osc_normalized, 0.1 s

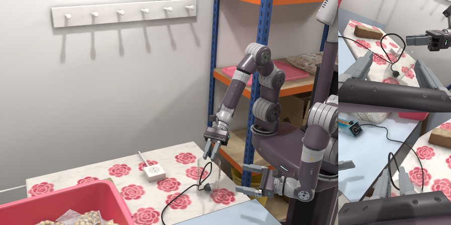R 452 -38 214, 64 52 -57, 63 -77 0, 22. L 386 104 186, 66 -75 -7, -69 -64 32, 94. Camera 1070 984 979, -36 -83 -43, -92 40 0

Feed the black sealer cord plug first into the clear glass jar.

[0.000, 0.000, 0.000, 0.000, 0.000, 0.000, 0.24, 0.000, 0.000, 0.000, 0.000, 0.000, 0.000, -1.00]
